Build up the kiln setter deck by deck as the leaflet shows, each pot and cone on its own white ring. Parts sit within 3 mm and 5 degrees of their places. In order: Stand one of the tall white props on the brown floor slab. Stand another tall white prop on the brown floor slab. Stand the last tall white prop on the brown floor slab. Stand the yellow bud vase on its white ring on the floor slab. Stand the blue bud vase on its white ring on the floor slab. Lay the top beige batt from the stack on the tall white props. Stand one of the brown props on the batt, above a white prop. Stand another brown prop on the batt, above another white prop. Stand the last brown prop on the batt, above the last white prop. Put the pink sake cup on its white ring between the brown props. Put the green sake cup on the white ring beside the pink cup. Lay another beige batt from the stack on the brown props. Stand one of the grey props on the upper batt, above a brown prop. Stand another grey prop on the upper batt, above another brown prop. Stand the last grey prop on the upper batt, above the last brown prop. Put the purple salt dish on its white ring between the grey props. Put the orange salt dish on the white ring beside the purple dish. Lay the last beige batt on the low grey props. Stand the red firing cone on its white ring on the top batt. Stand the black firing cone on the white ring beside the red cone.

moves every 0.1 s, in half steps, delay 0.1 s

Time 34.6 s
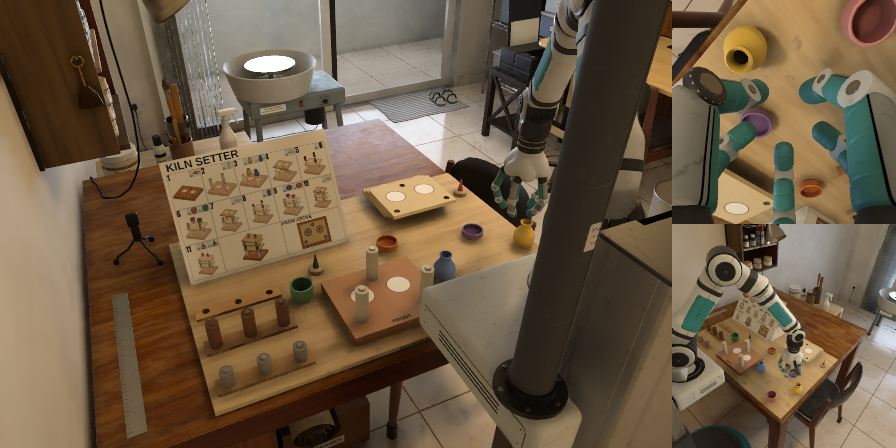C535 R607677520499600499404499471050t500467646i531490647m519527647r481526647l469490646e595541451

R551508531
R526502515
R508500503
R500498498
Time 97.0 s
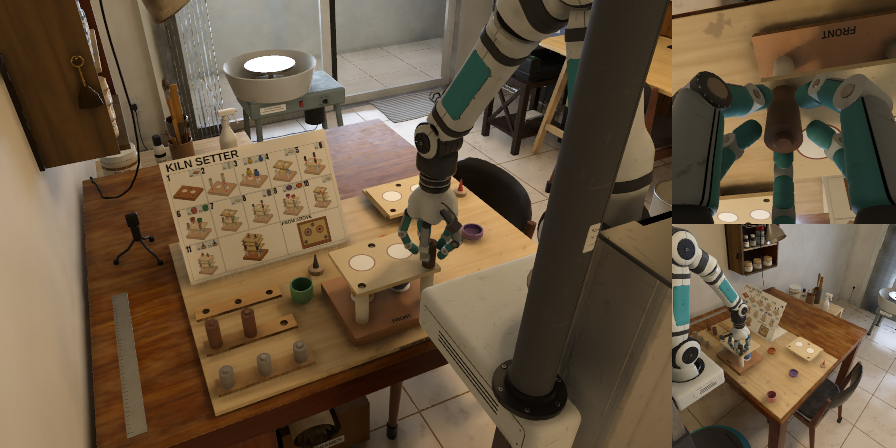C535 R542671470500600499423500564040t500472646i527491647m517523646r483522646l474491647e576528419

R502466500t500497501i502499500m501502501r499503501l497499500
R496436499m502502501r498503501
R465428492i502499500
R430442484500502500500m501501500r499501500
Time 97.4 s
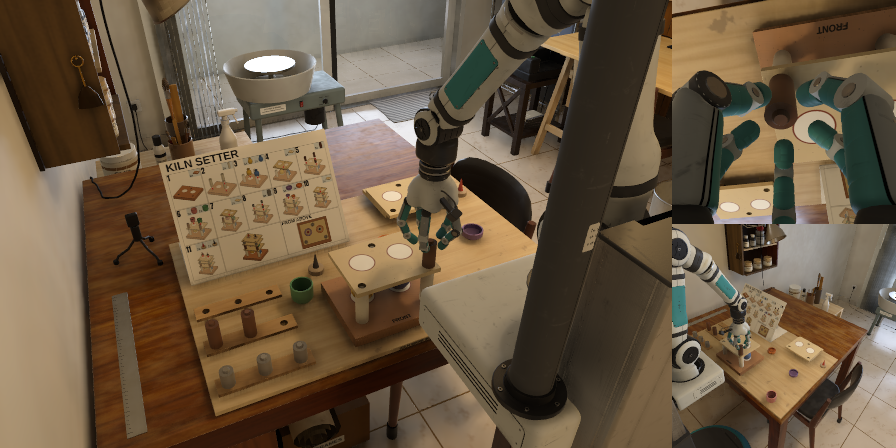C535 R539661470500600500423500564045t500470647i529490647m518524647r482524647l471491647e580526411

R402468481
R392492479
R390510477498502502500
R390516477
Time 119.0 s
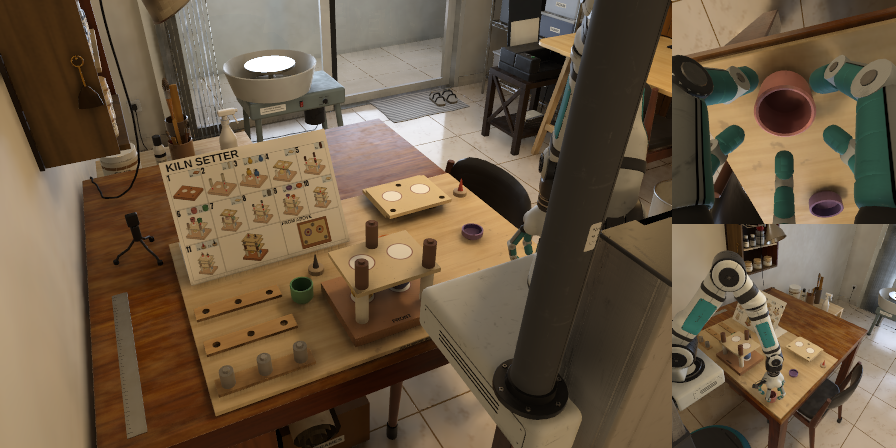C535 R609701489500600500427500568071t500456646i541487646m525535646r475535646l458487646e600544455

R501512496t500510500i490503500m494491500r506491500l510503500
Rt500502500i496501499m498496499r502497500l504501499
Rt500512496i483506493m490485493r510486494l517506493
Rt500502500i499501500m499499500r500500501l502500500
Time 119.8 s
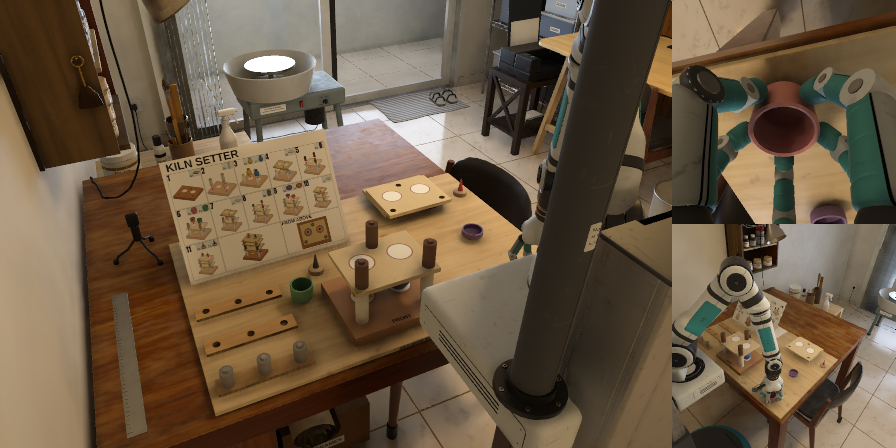C535 R609704489500600500427500568046t500468646i529490645m518525645r483524645l471490645e601545456

Rt500522489i472509484m483475484r516477484l527509484
Rt500520491i474508486m484477486r514479487l525509487
R500494500t500518492i476507488m486478488r513480489l523508489
R500474500t500517492i477507488m487479488r513481489l522508489
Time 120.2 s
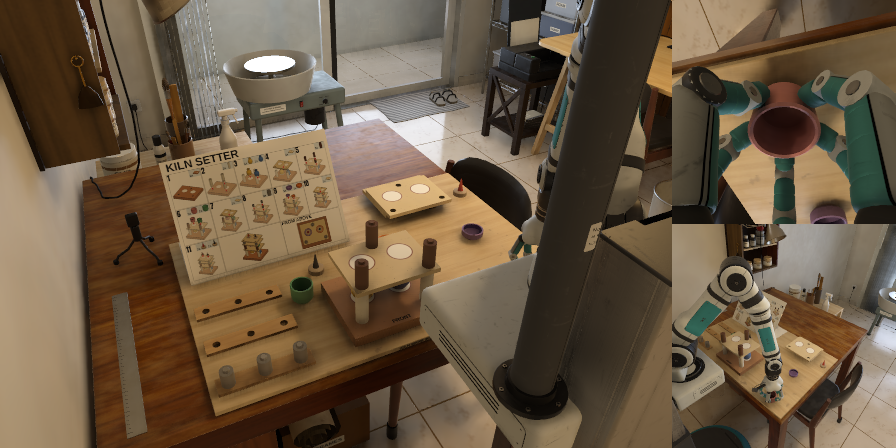C535 R609704489500600500427500569045t500469645i529491645m517525645r483524645l472490645e601545456

R494448497t500517493i477507489r512482490
R473426493t500516493i478507490m488480489l520508490
R451414492500502500500i479507490r511483490
R433414488t500515494i479506490m488481490r511483491l519508491
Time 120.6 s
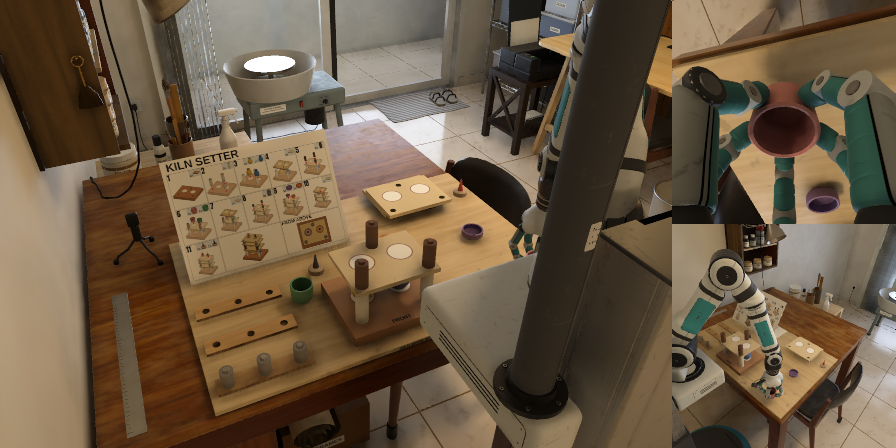C535 R605692489500600501427500569045t500469645i529491645m517525645r483524645l472490645e595536443

R421422486i480506490m489481490r510484491l518507491
R415430485i480506491m489482491r510484492
R411434485500502502500t500514494i481506491m490482491r509485492l517507492
R409438484m490483491
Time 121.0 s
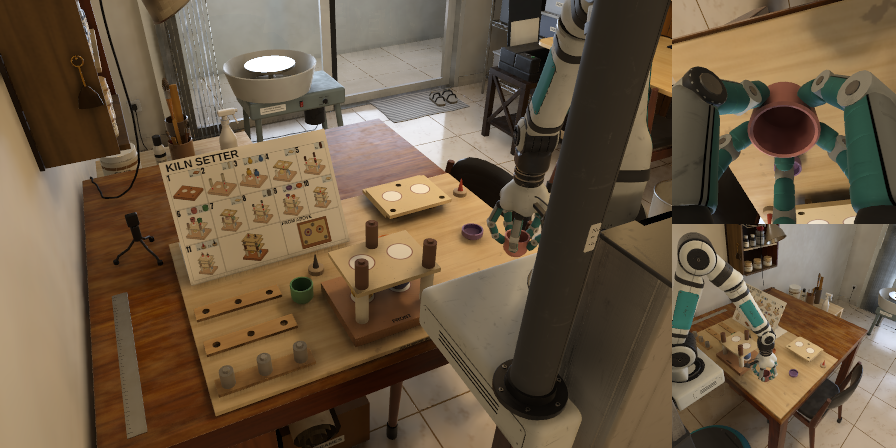C535 R589676486501600501428500569045t500468646i529491645m517525645r483524645l472490645e586529426

R405442484i482506492m491483492r509486493l516507493
R403446485t500513495
R403448487498502502500r508486493
R401450485i483505492m491484492
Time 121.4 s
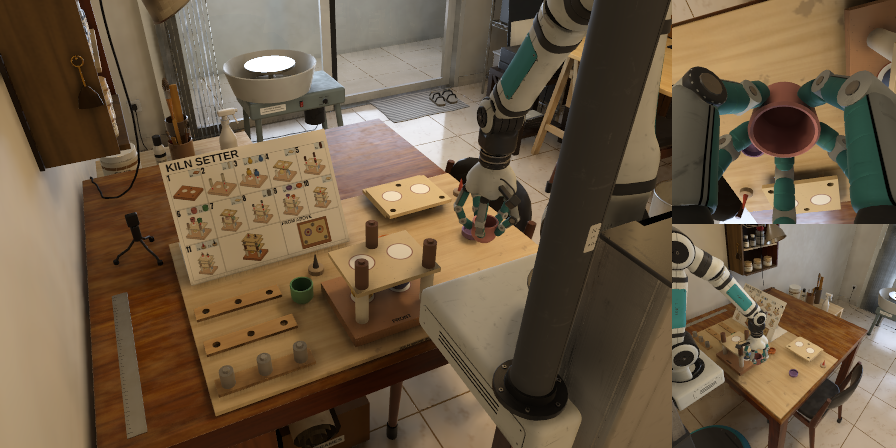C535 R568664483501600501429500570045t500468646i529491645m518525645r483524645l472491645e584526414

R399454485
R397458484500502502500t500512495i484505493m492484493r507487494l515506494
R397462486m492485493l514506494
R395468484r507488494
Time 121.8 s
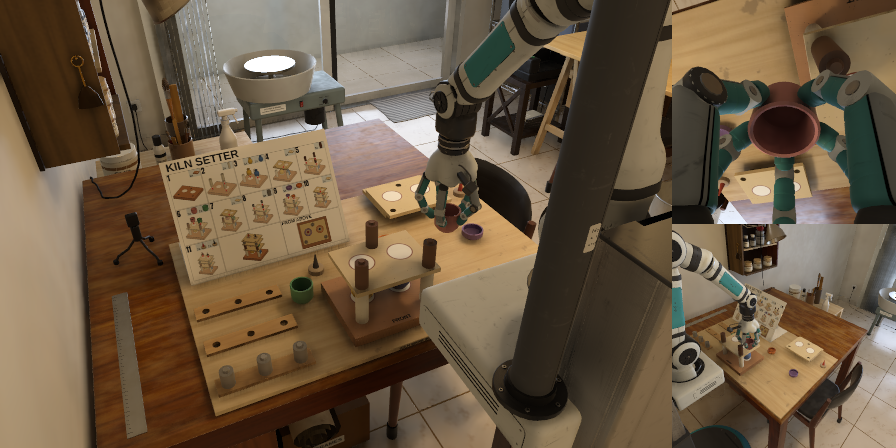C535 R547654479501600501430500571045t500468646i529491645m518525645r483524645l471490645e582526410

R393474484
R391484485499502504500i485505493
R393496486
R399520485
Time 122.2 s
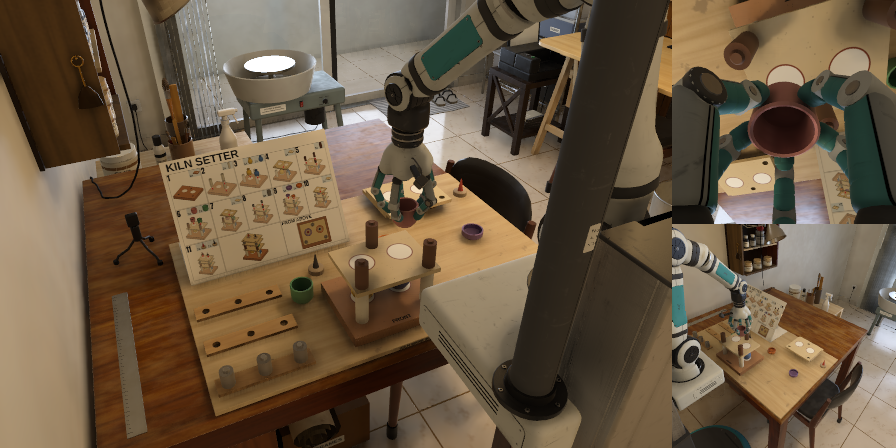C535 R524650476500600501431500572045t500468646i529491645m518525645r483524645l471491645e576527414

R411542487
R442554492
R474552496500502502500m493485493r506488495l513506494
R494532499
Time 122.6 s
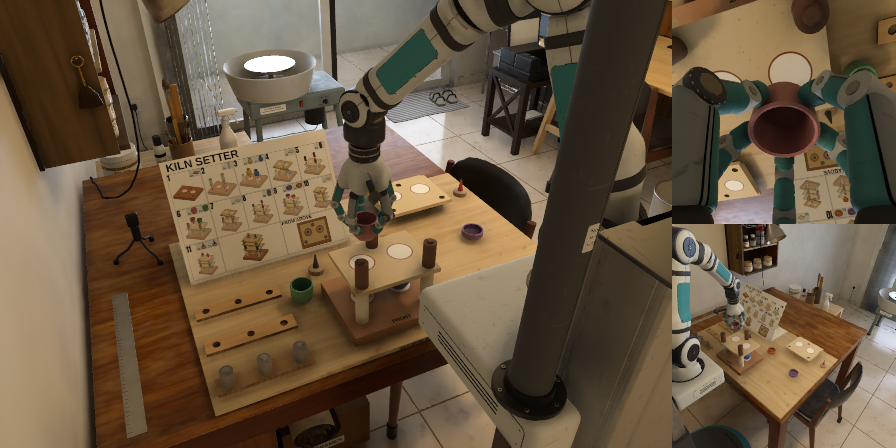C535 R508658474500600501431500572045t500468646i529491645m518525645r483524645l471491645e565530422

hold
hold
hold
R502522500
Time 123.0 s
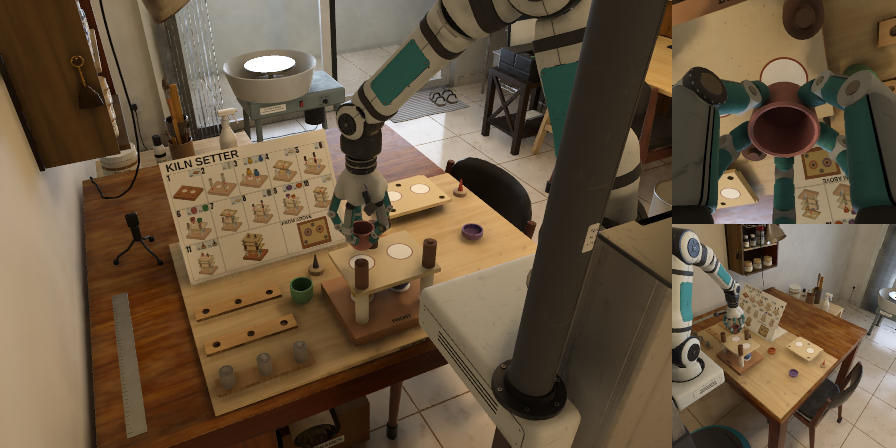C535 R507661474500600501431499573046t500468646i529491645m518525645r483524645l471491645e564531422

R502546502498500500500
R502550500
R502540500
R502528498
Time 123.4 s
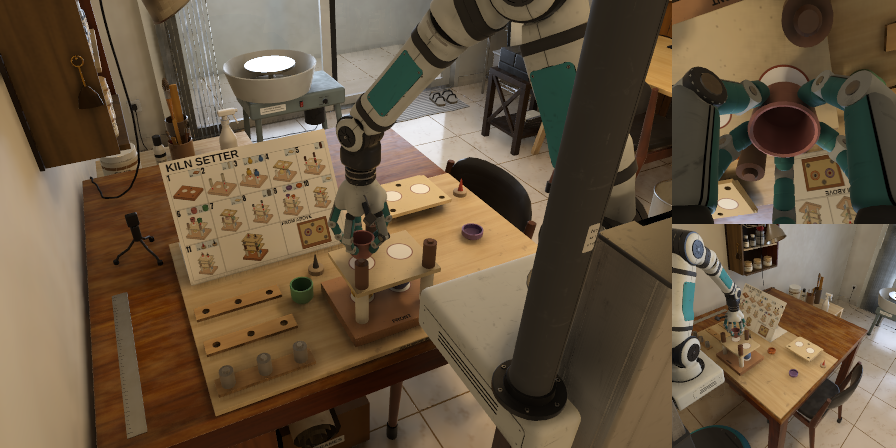C535 R507670474500600499431501573046t500468646i529491645m518525645r483524645l471491645e559534427

R502518498t500509496i489504495m495489495r504491496l510505495
Rt500503499i496501499m498496499r502497499l504502499
Rt500499500i500499500m500500501r500501500l499500500
Ri501500500m501500500
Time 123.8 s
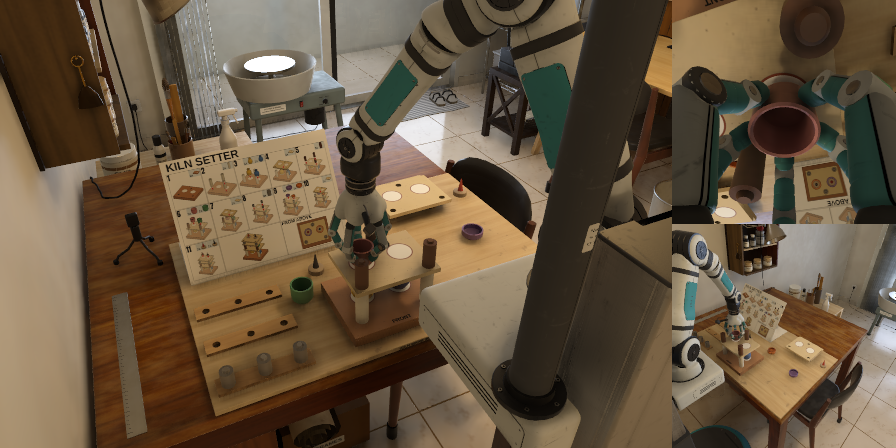C535 R507673474500600500431500573048t500467646i530490646m518527646r482526646l470490646e558535429

Rt500499500m500500499r499500500l499500500
Rt500499500i501500500m501500499r499500500l499500500
Rt500497500i502499500m502502500r498502500l497499500
Rt500493500i507497500m505506500r495507500l492497500
Rm505506501
Ri505498501r496505501l495498501
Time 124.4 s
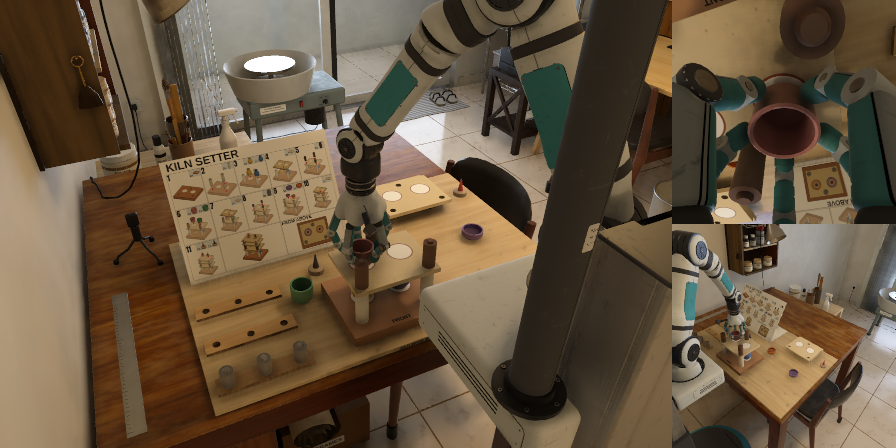C535 R507673474500600500431500573059t500461646i535489646m522530646r479529646l465488646e558535429

hold
Rl499500501
Ri501500500
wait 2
R504496499
hold
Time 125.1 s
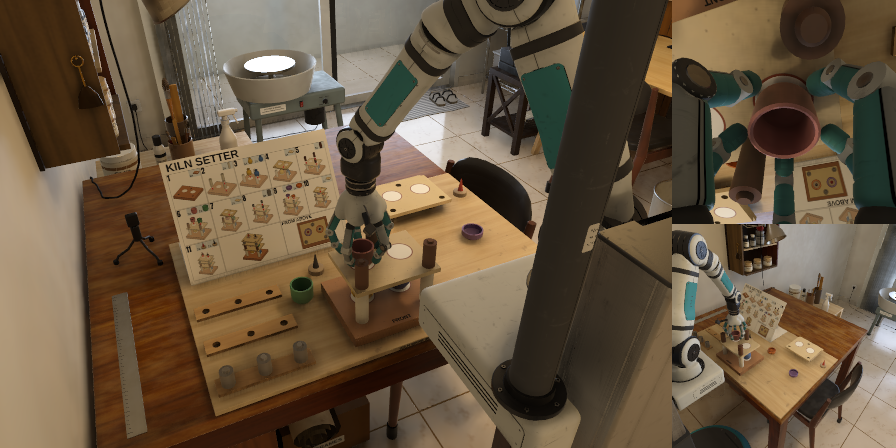C535 R507673474500600500431500573066t500459646i539487646m524533646r476533647l461487647e558535428

hold
hold
R498472500500496500500t500497501i503499500m502502500r498503500l497499500
R487446502500494500500
R461438505500490500500
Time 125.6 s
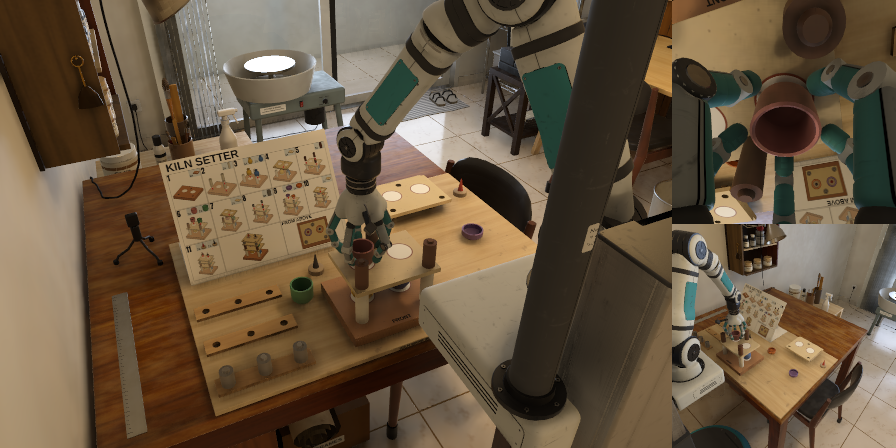C535 R506669474500600500430500571068t500458647i540487646m525534646r475534647l460487647e560533426

R433450511500488500500t500499500
R414480516500484500500
R408510517500484500500
R414538514500484500500
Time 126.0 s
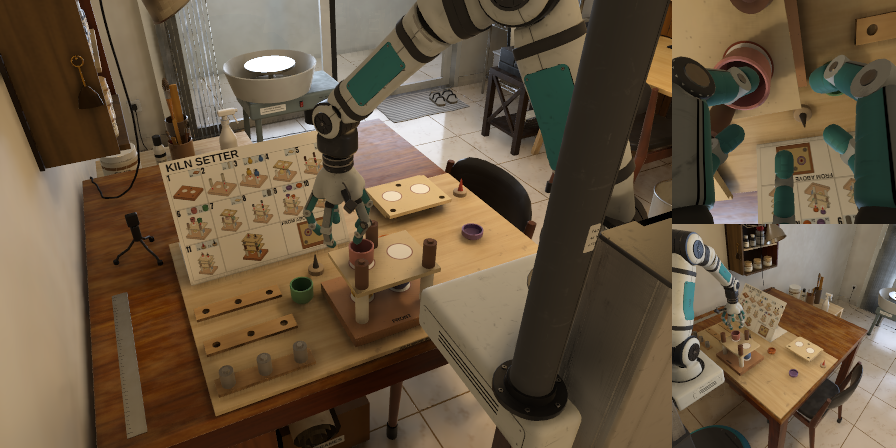C535 R491662477500600500423500564072t500456647i542486646m526535647r474536647l458486647e552537429

R423556513500484502500
R439570510500484502500
R456576507502486502500
R475568504502490502500
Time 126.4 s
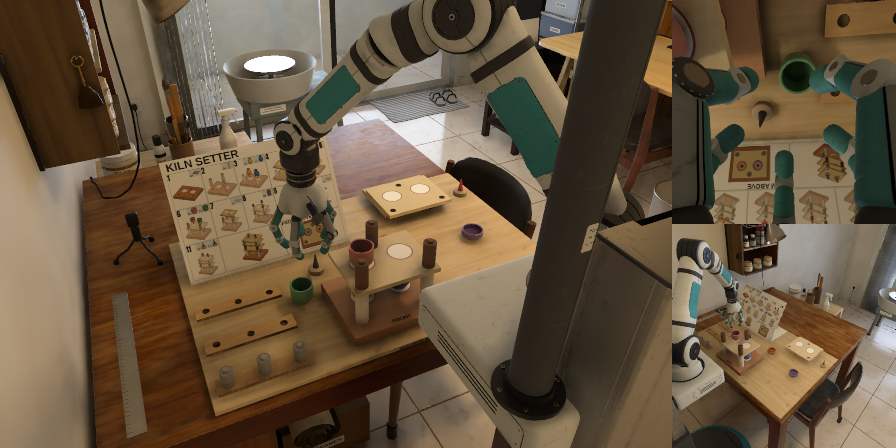C535 R476675479501600499416501555072t500456647i542486646m526535647r474536647l458486647e538548436

R490552500
R500528500500498502500
hold
hold
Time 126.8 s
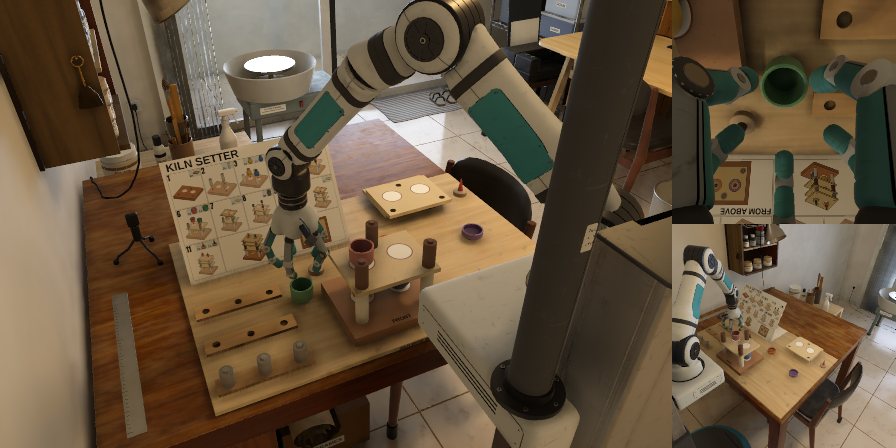C535 R473685480500600499414501552072t500456647i542486646m526535647r474536647l458486647e534552438

hold
R500526498502500500500
R500556498
R500572498
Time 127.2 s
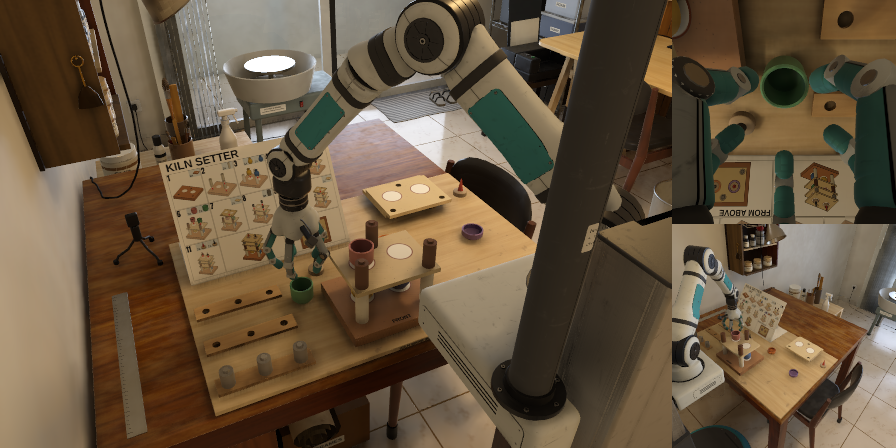C535 R473689480500600500414500552072t500456647i542486646m526535647r474536647l458486647e532555439

R502566500t500502500i499500500m499499500r501498500l502501500
R502548498t500506500i495501500m497496500r503496500l506502500
R502530498t500509500i492503500m495493500r505493500l509503500
Rt500506500i490503500m494492500r506491500l505502500
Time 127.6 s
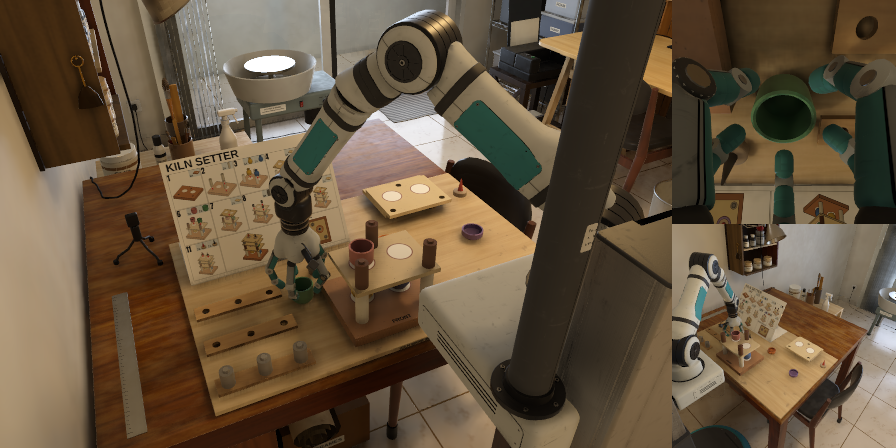C535 R473701480500600500414500552065t500460647i539487646m524533647r476533647l462487647e528562442

R504502499t500506500i496502500m497496500r503496500l506502500
Rt500504500i495502500m497496500r503496500l505502500
Rt500504498i496501498m497496498r503496498l506502498
Rt500509496i487504495m492489495r508489495l513504495
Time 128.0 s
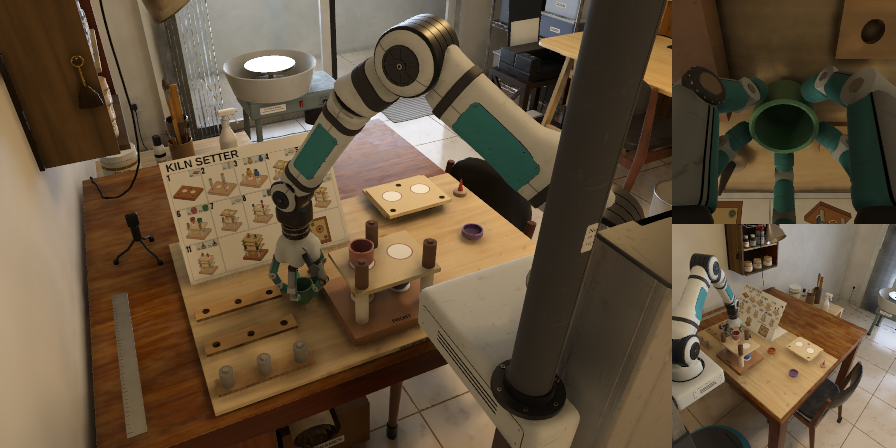C535 R473703480500600500414500552050t500467647i532490646m520527647r481527647l469490647e528562442

Rt500509496i488504495m492489494r508489494l513504494
Rt500511496i486505494m490486493r509488494l515505493
Rt500513495i483505493m488484492r510486493l518507492
Rt500513495r511485493l518507492
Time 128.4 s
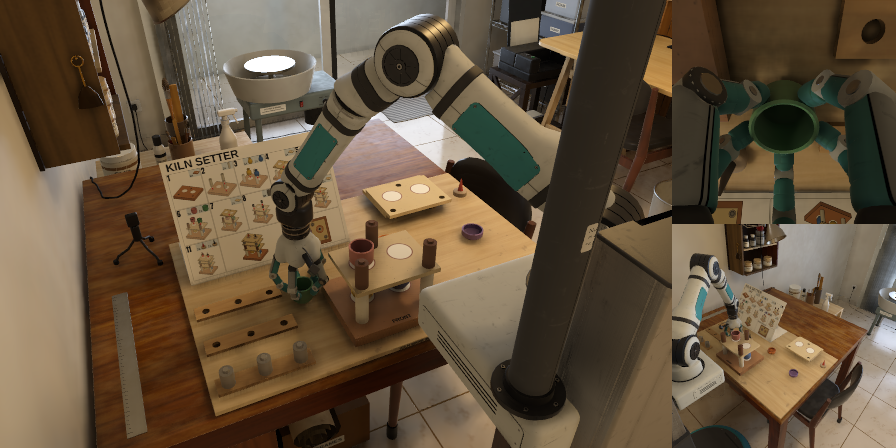C535 R473703480500600500414500552046t500469646i529491645m519526646r483524645l471490646e528562442

hold
R502494500t500512495i484505493m489485492r510486493l516506492
R502474500t500511496i485504494m489486493r509487493l515506493
R502452498t500510496i486504494m490487493r508488493
R502436498i487504495m490487494r508489494l514506494
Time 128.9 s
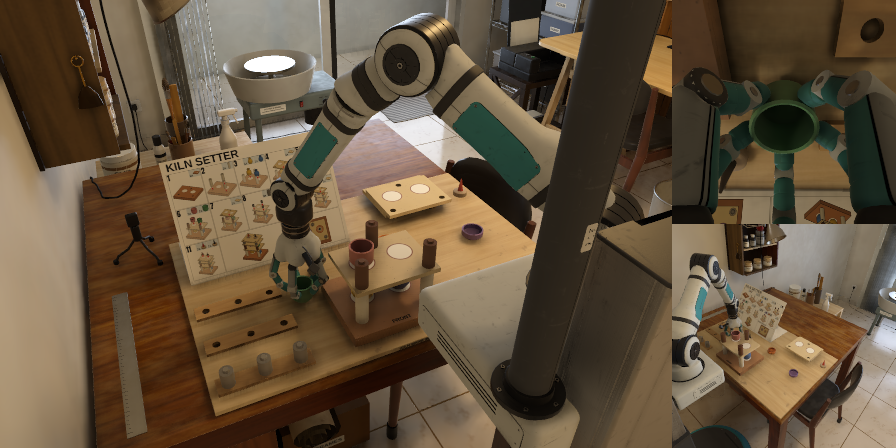C535 R473699480500600500414500552046t500469646i529491645m519526646r483524646l471490646e529559441

R502428498t500510496m490488494l513506494
R506416499500498500500
R516408501500496500500
R530404501500494500500t500509497i487503495m491488494r507490495l512505495
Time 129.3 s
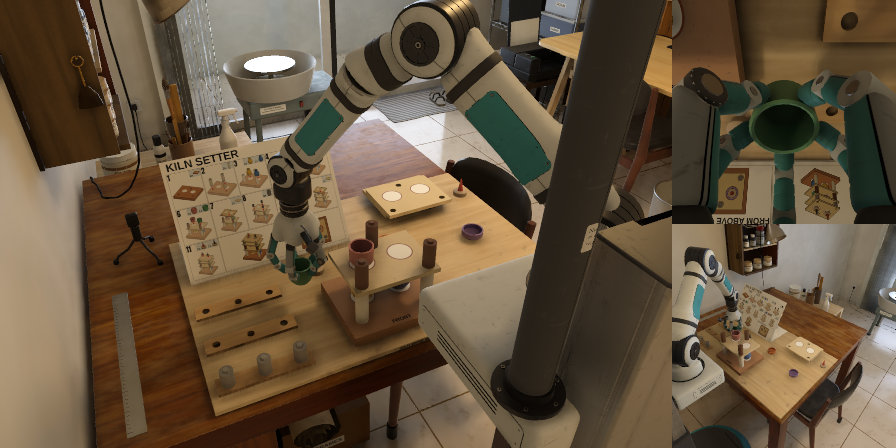C535 R473683480500600501414500551046t500469646i529491645m519526646r483524645l471490646e537549437

R544406502500492500500
R560412502500492500500i488503495
R571420502500492500500
R581430504500492500500t500508497i489503496m491489495r506491496l511505496
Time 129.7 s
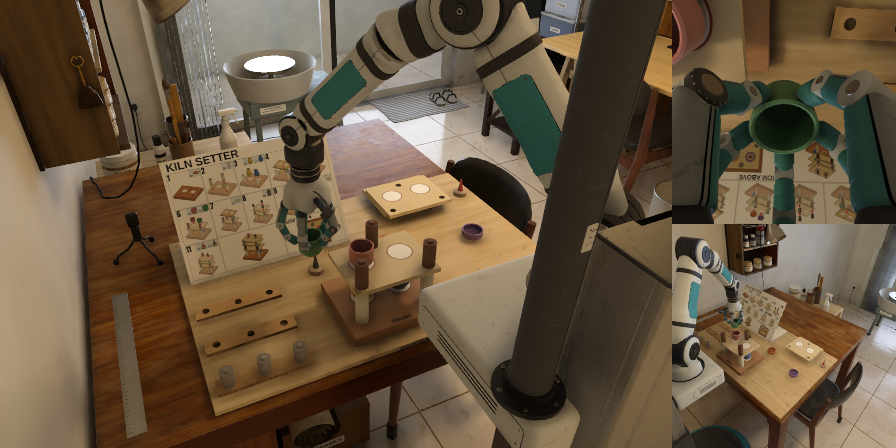C535 R484664480499600501411499546046t500469646i529490645m519526646r483524645l471490646e551538430

R587440503498492498500m492490495l510505496
R593450504498492498500i490503496
R597458504500490498500t500507497r505492496
R603472503500490500500m492491496l510505496
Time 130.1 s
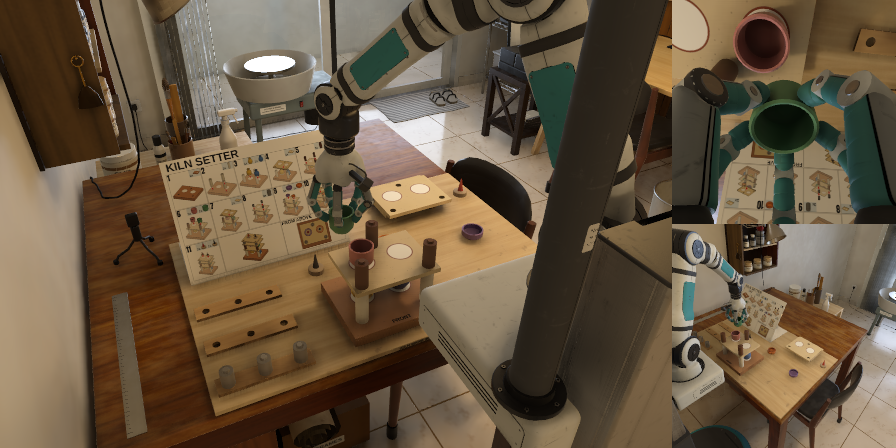C535 R502653481499600500409499540046t500469646i529491645m519526646r482524646l470490646e565531423

R605488504500492500500
R599512505500494498500
R586534505500494498500t500508497m492489495r506491496l511505495
R557546502500494498500i489503496
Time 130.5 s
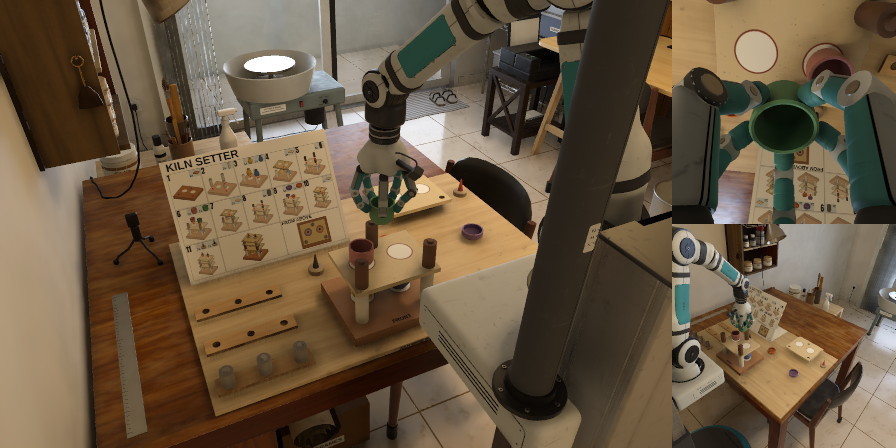C535 R523652482499600500406499535047t500469646i529491645m519526646r482524646l470490646e574528419

R528544501
R510526500
hold
R502498498
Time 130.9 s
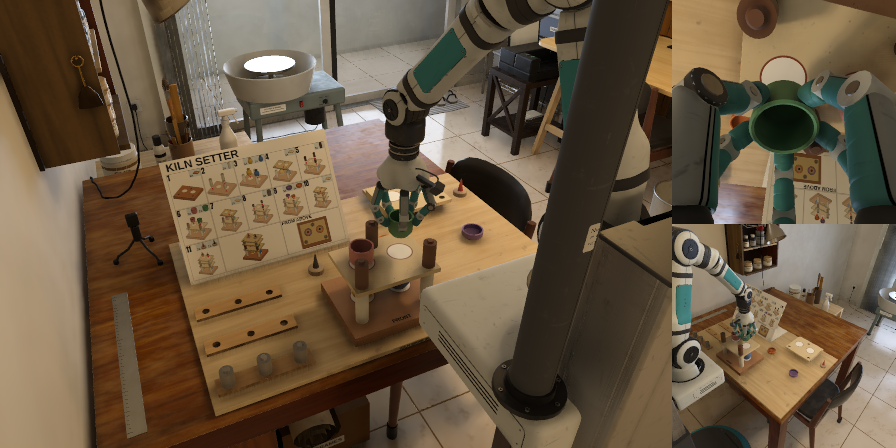C535 R528660483500600500406500533047t500469646i529491645m519526646r482524646l471490646e573529421

hold
R504502501
R504522501
R504544501
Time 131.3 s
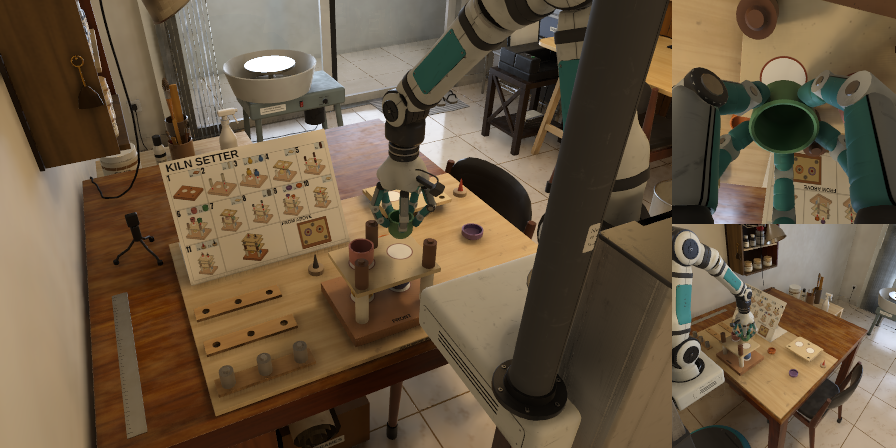C535 R528661483500600501406500533047t500469646i529491645m519526646r482524646l471490646e572529423

R504548499
R502540498
R502528498
R504518499t500506498i492502497m494492496r505493497l508504497
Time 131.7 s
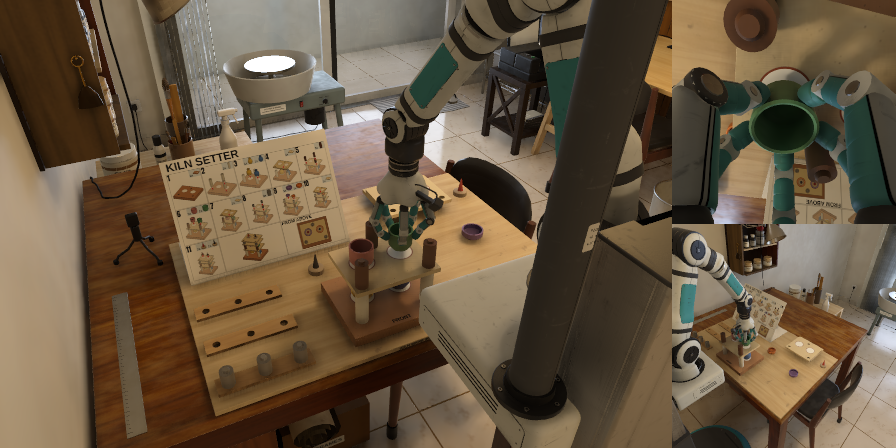C535 R528671483500600500406500533047t500469646i529491645m519526646r482524646l471490646e568532428

R504506499t500502499i497501499m498497499r502498499l503501499
Rt500499500i501500500m500501500r500501500l499500500
hold
Rt500499500m500501500r499500500
Rt500499500i501499500m501500500r499500500l499500500
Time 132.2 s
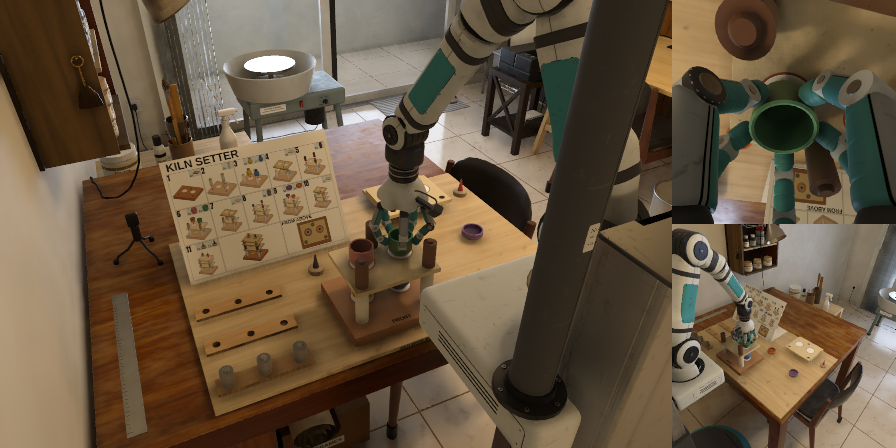C535 R528672483500600500406500533051t500467646i531490646m520528646r481526646l469489646e567532429

Rt500497500i503499500m502502500r498502500l497499500
Rt500493500i507497500m504505500r495507500l492498500
Rl493498500
Ri505498500
Rt500498500i503499500m501502500
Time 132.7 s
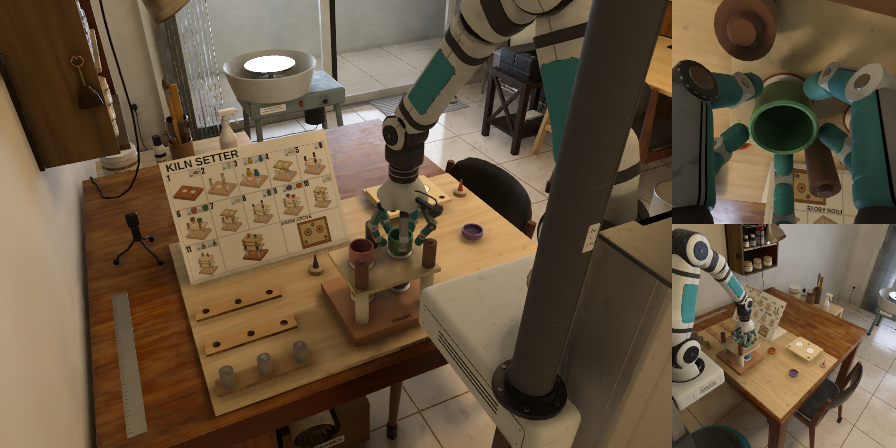C535 R528672483500600500406500533064t500460646i537488646m524532646r476532646l462487646e567532429

Ri502500500
Ri501500500
R502492500t500497500i503499500m501502500r499502500l498499500
R504468503t500494500i506498500m503505500r497505500l494498500
R505442509t500491500i508497500m505507500r495508500l491497500
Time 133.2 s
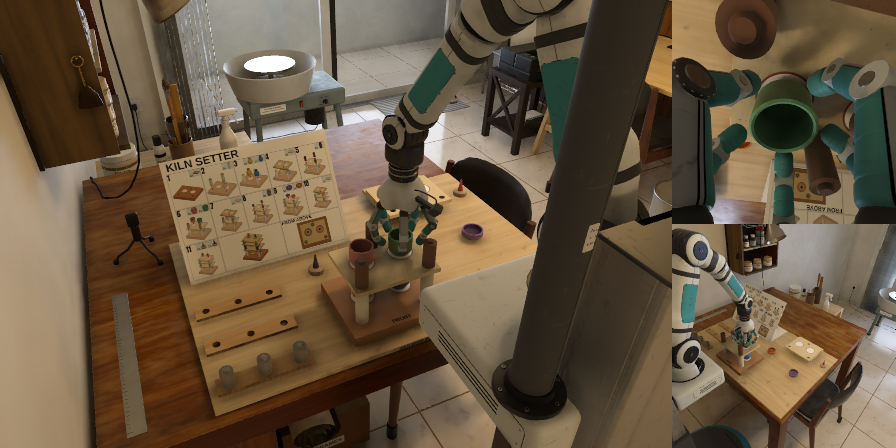C535 R528670483500600500406500533070t500456646i541487646m525535646r475535646l459486646e569531427

R512432537500504500500t500490500i510497500m507509500r494509500l490497500
R517440568500506500500t500489500i511496500m507509500r493509500l489497500
R521468593498506500500t500489500i511496500m507510500r493509500l489497500
R523494603498506500500t500489500i511496500m507510500r493510500l489496500
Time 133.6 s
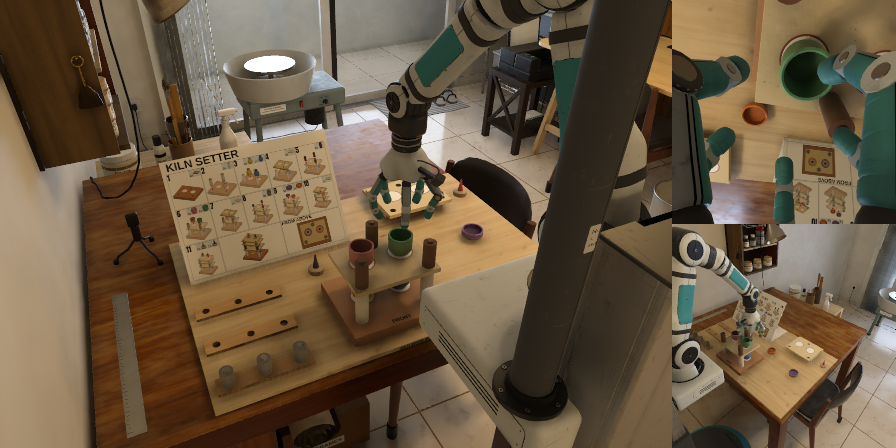C535 R531658496500600500407500536097t500443646i553483646m533545647r467545646l447483647e572531428

R522516605498506498500t500489500i511496500m507510500r493510500l489496500
R523526603500506498500t500489500i511497500m507509500r493510500l489496500
R523532599500508500500t500489500i511497500m507509500r493509500l489497500
R523536599500508500500t500489500i511497500m507509500r493509500l489497500
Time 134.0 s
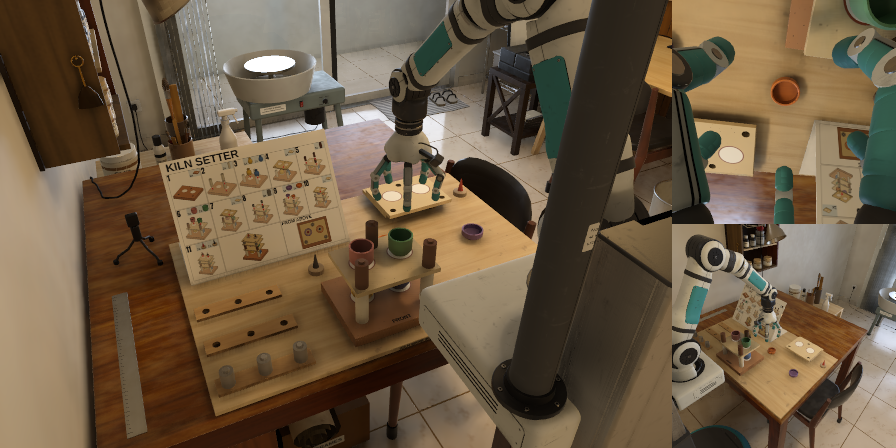C535 R536663518500600498409501541126t500429646i567478646m542557647r459557647l433478647e568539445

R524540597500508500500t500489500i511496500m507509500r493509500l489497500
R524544597502508500500t500490500i511496500m506509499r493509500l489496499
R522546595502508498500t500488500i511496500m506509500r494509500l489496500
R521546593500506498500t500490499i510497499m506509499r494509499l489496499
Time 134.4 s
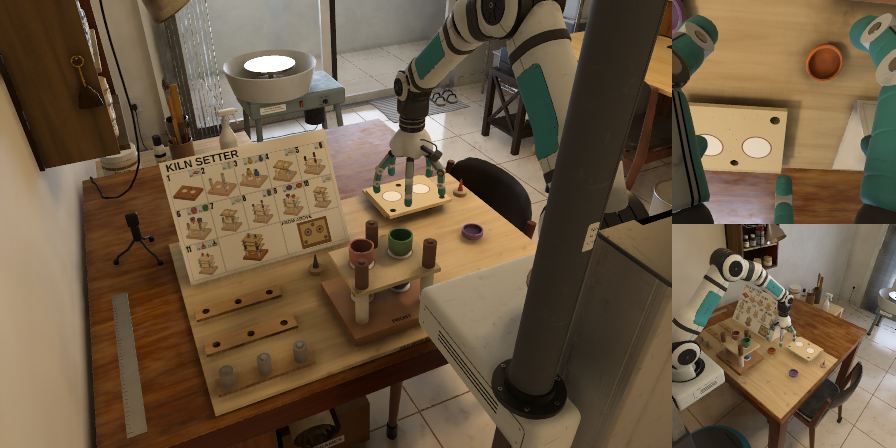C535 R540673539501600497411502546155t500414647i581473646m550569647r450569647l419474647e567551461

R521548593500506500500t500493498i510497497m506509497r494508497l490497497
R521550593502506500500t500489495i510497495m506508495r494508495l491497495
R521552593502506500500t500488493i511497493m507509493r494509493l490497493
R520550587502506500500t500488492i511496492m507509492r493509492l489496492
